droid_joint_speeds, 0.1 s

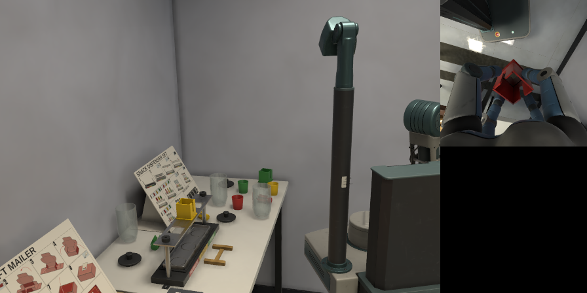R joints 117 -49 -20 146 -1 53 -16, 61 -330 170, 1 0 -100, 61 -79 0, 71, tips 0 -45 158, 36 0 162, 0 45 158, -35 0 162. Torso joints 583. Base. Camera -1127 631 851, 95 -12 -28, -14 -99 -4

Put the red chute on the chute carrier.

[0.00, 0.00, 0.00, 0.00, 0.00, 0.00, 0.00, 0.56, 0.000, 0.000, 0.000, 0.000, 0.000, 0.000, 0.000, 0.000, 0.000, 0.000, 0.000, 0.000, 0.000, 0.179, 0.004, 0.56]
